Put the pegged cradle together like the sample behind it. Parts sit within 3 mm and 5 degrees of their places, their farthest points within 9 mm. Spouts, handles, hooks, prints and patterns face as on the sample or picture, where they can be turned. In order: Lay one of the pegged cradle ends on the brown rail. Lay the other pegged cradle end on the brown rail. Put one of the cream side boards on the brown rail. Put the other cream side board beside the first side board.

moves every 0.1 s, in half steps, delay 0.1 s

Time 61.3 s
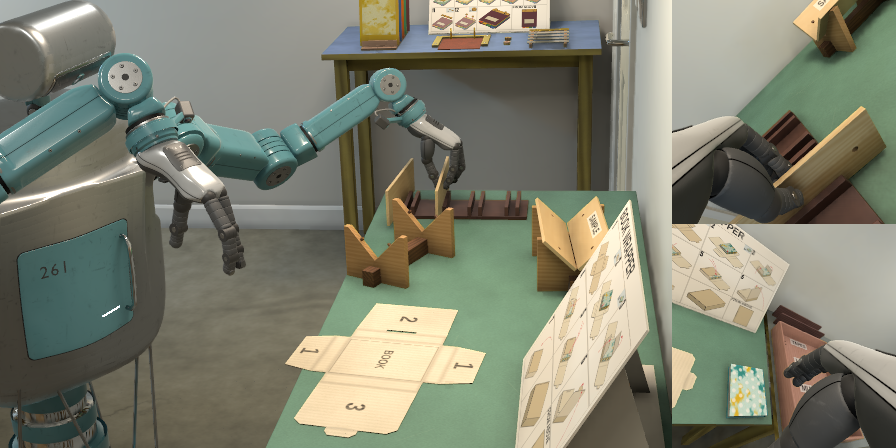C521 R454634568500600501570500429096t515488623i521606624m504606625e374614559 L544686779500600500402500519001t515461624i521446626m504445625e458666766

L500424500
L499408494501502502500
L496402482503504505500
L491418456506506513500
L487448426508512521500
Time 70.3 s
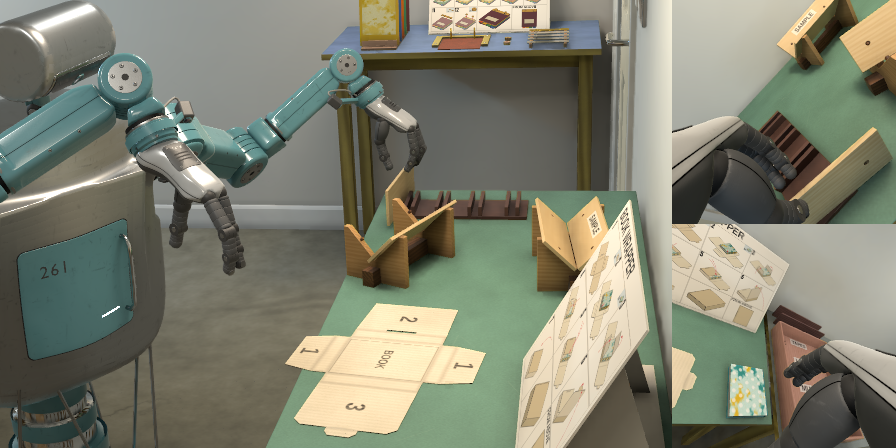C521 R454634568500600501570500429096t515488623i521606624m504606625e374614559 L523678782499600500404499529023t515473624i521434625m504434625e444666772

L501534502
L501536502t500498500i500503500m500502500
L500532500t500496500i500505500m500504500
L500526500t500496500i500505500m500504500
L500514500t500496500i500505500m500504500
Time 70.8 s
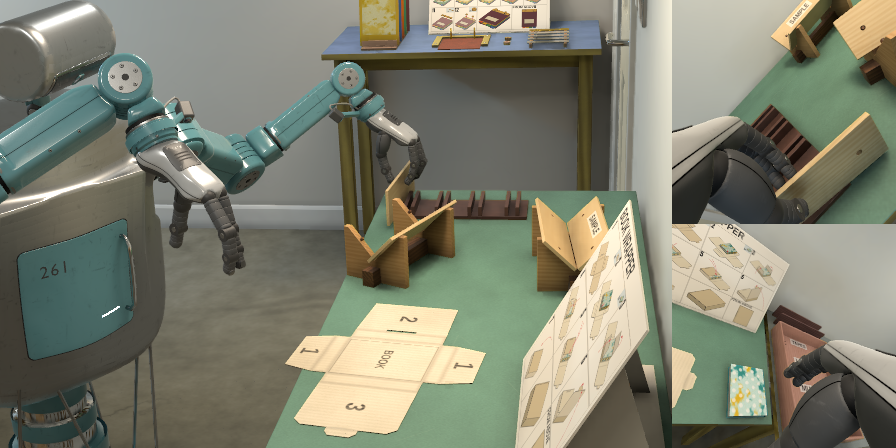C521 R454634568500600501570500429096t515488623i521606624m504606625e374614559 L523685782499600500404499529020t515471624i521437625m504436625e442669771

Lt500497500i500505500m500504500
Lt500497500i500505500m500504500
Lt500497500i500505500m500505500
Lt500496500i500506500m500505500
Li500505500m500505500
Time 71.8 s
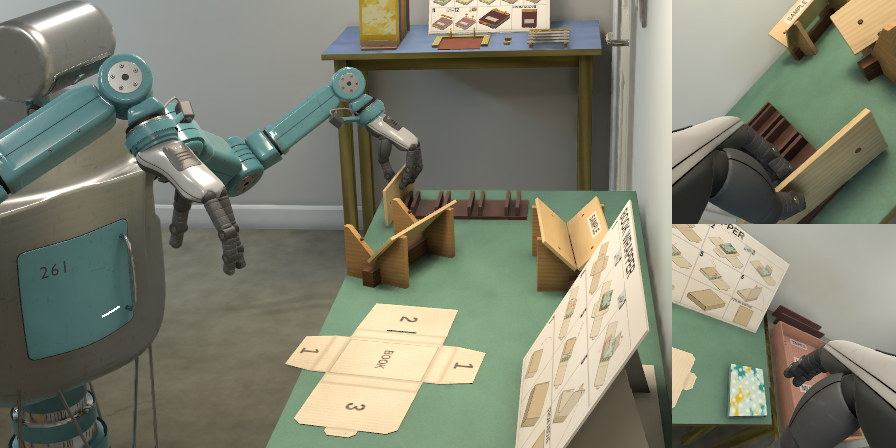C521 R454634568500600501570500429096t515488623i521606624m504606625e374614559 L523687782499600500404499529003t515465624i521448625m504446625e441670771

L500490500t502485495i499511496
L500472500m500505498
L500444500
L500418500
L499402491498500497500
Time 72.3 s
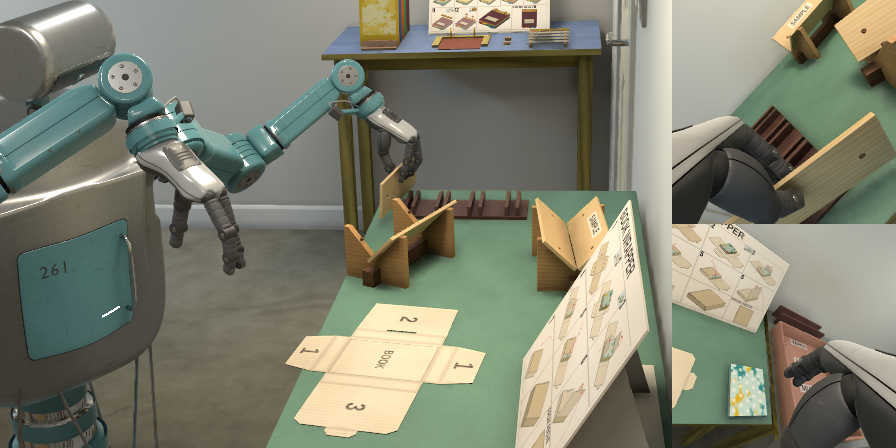C521 R454634568500600501570500429096t515488623i521606624m504606625e374614559 L523681782499600500404499529001t515463624i522448626m504446625e443668772

L496398474496502490500
L490420450492508484500
L483456421488512477500
L481486401484514470500
L480500392484516467500e464574473
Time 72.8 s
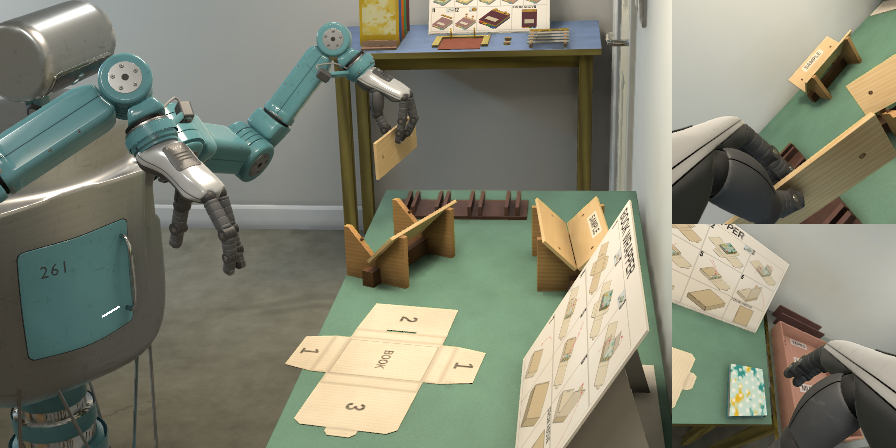C521 R454634568500600501570500429096t515488623i521606624m504606625e374614559 L521660772511599495406512533001t515463624i522449626m504446625e446665772

L479504391482516467500e464574466
L480506392482516467500
L480508392482516467500
L481508391482516467500
L481510391482516467500
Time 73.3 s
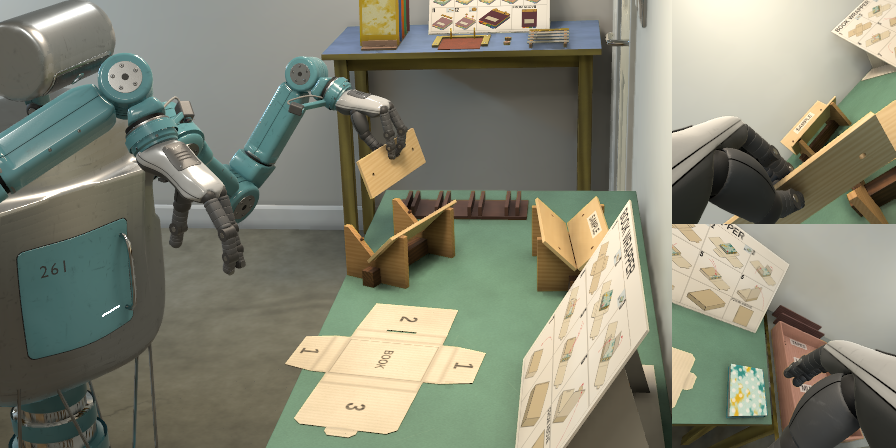C521 R454634568500600501570500429096t515488623i521606624m504606625e374614560 L517660744538590478420544541001t515464624i522449626m504446625e438684763

L481516394482516467500
L482534407485514472500
L487560430489512479500
L492568458493508485500
L497558480
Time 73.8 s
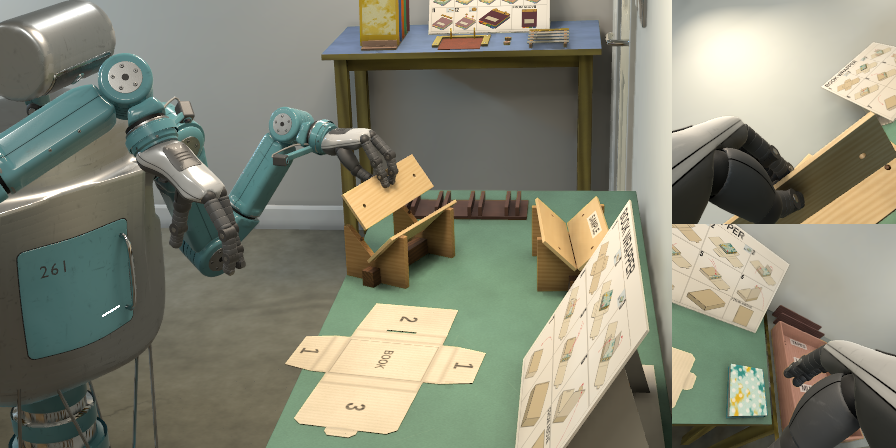C521 R454634568500600501570500429096t515488623i521606624m504606625e374614560 L513667718556573461440568542001t515464624i522449626m504446625e427702742

L500538496
L500518500
hold
hold
Lt503485495
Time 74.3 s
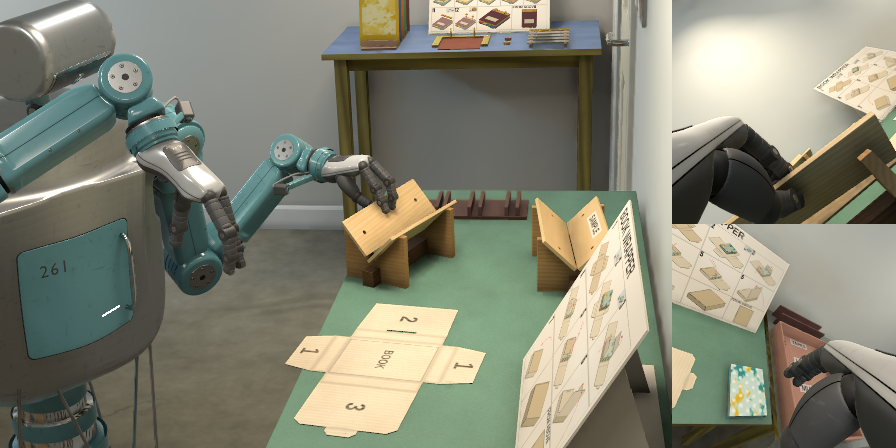C521 R454634568500600501570500429096t515488623i521606624m504606625e374614560 L513676716557571459443570542001t515464624i522449626m504446625e421706735

hold
hold
hold
L499504503493498500500
L498510504486494497500
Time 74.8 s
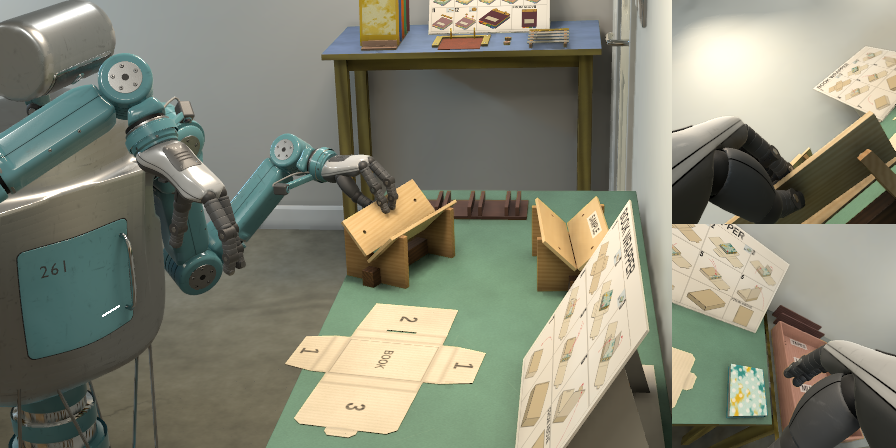C521 R454634568500600501570500429096t515488623i521606624m504606625e374614559 L513676716557571459443570542001t516464624i522449626m504446625e421706735

L498514504485494495500
L498512504488494496500
L498506501492496498500
L500502500
L500500500
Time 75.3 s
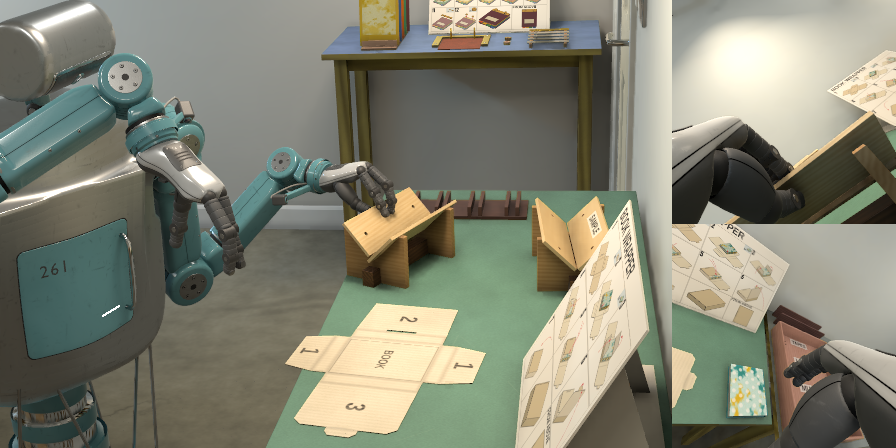C521 R454634568500600501570500429096t515488623i521606624m504606625e374614559 L512678716561565454443576531001t516464624i522449626m504447625e417708728

hold
hold
L498502501502502499500
L495506503
L495506503500502500500
L497506499
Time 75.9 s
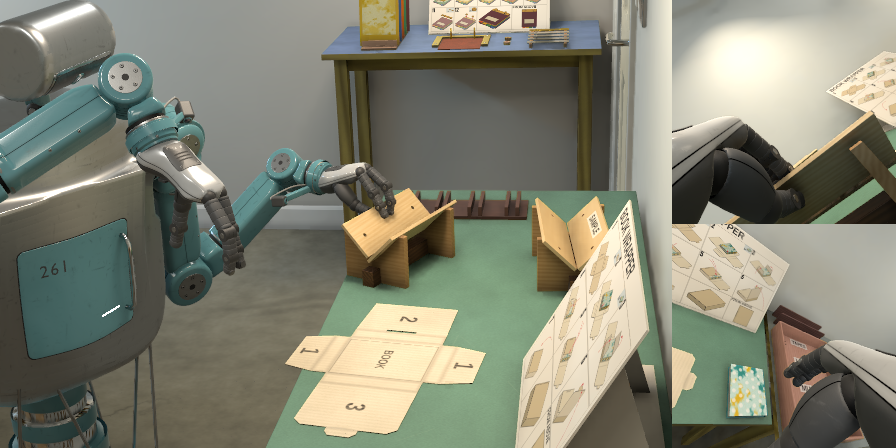C521 R454634568500600501570500429096t515488623i521606624m504606625e374614559 L512679717561565454444576532001t516464624i522449626m504447625e417708728

L500506500e502504492
L500506500
L498506501
L497506502
L497508502
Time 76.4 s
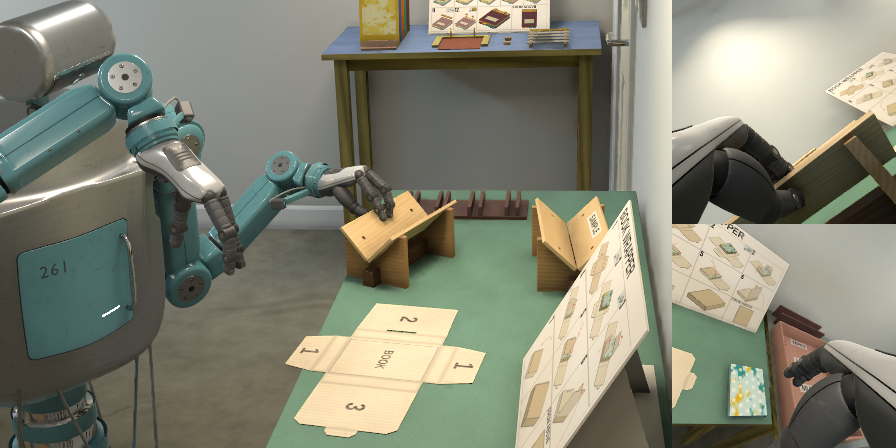C521 R454634568500600501570500429096t515488623i521606624m504606625e374614559 L511680717560565453444576532001t516463624i522448626m504446625e417708727

L498506501
L498506501
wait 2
L500502500t503490497i498509497m500504498
L500500500500500500500t501497499i499503499m500502499
Lt500501500i501500500m500499500
Lt500501500i501499500
Lt500501500i500498500m500498500
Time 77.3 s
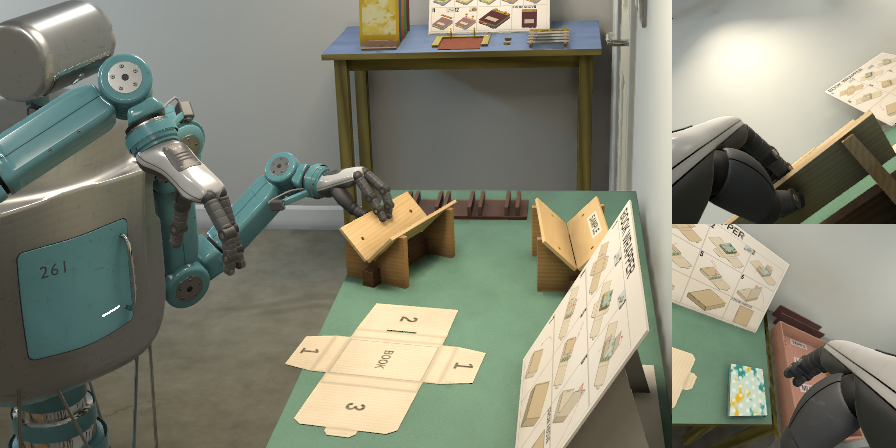C521 R454634568500600501570500429096t515488623i521606624m504606625e374614559 L511681717561564453444576532004t515464624i522446626m504444626e416708727

Lt500502500i500498500m500498500
Lt500506500i500493499m500494500
Lt500508500i500488499m500492500
Lt500505500i499491499
hold
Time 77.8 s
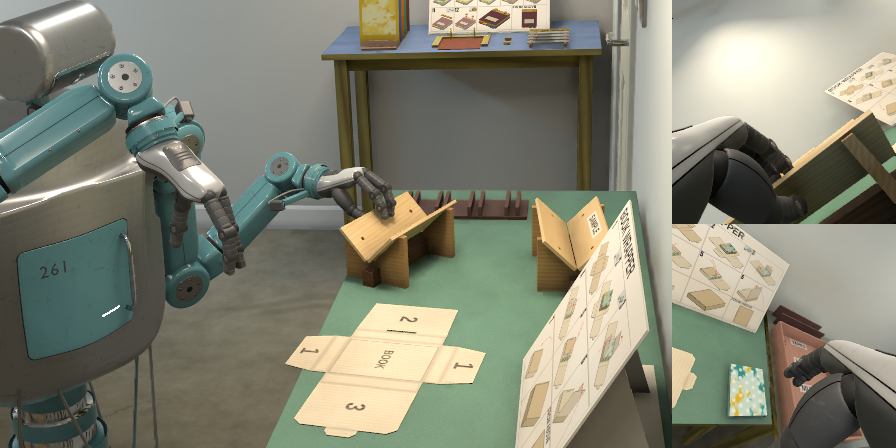C521 R454634568500600501570500429096t515488623i521606624m504606625e374614559 L511681717561564453444576532020t515471624i522435625m504436625e416708727

hold
hold
L492490505
L481478512t500503500i500497500m500497500
L471462521t500508500i500492500m500491500
L467448526t500514500i500487500m500486500
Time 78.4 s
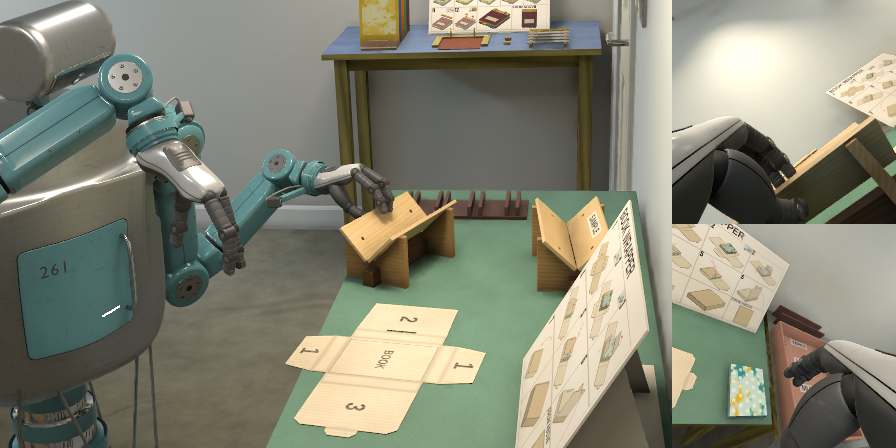C521 R454634568500600501570500429096t515488623i521606624m504606625e374614559 L509679718561564453444576532023t515472624i521434625m504434625e415708728

L472430520t500517500i500484500m500484500
L481418512t500518500i500483500m500483500
L492418505t500518500i500483500m500483500e536476558
L498428501t500517500i500483500m500482500
L500446500t500516499i500485499m500484500
